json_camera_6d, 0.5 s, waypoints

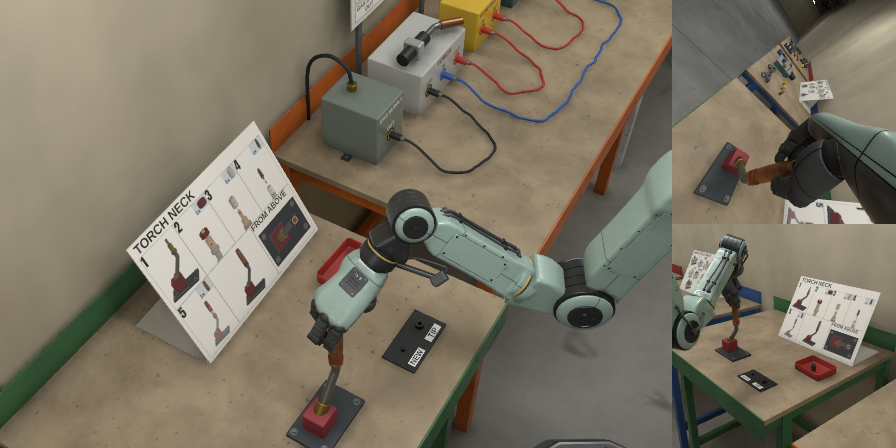R 0 187 1474, -22 54 82, -68 52 -52, 18, tips 20 37 148, 30 76 150, 8 73 150, -13 52 67. Camera 1434, -2 -68 -73
{"arm": {"position": [0.000, 0.187, 1.474], "rotation": [0.703, 0.666, -0.251, -0.678, 0.520, -0.520], "gripper": 0.018, "thumb": [0.020, 0.037, 0.148], "index": [0.030, 0.076, 0.150], "middle": [0.008, 0.073, 0.150], "ring": [-0.013, 0.052, 0.067]}}

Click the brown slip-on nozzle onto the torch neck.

{"arm": {"position": [0.000, 0.195, 1.482], "rotation": [0.703, 0.666, -0.250, -0.678, 0.519, -0.520], "gripper": 0.000, "thumb": [0.024, 0.079, 0.129], "index": [0.027, 0.052, 0.141], "middle": [0.007, 0.054, 0.141], "ring": [-0.013, 0.052, 0.068]}}
